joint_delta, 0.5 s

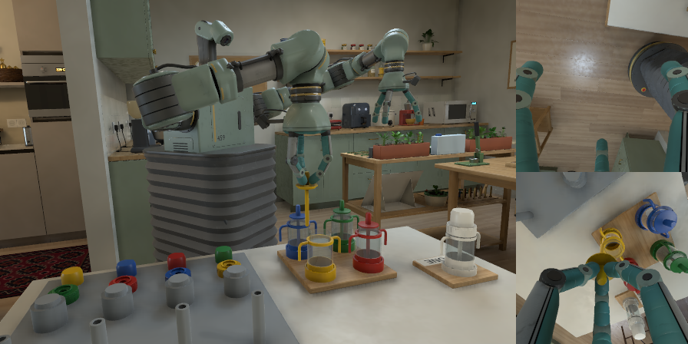R joints 92 41 -76 94 -137 133 104, 523 -238 241, 0 0 -100, 17 99 0, 6, tips 0 -12 146, 10 6 146, -9 5 146. L joints 118 47 -101 81 -119 128 -102, 527 340 337, 0 0 -100, 0 -100 0, 142, tips 0 82 147, 71 -41 147, -71 -41 147. Torso joints 323. Base. Camera 858 -842 373, -60 78 -17, 80 60 -4

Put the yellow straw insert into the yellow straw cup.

R497449495469502486517494t500512494i485491491m515491490 L504498498497500505495500 T496 B500500500
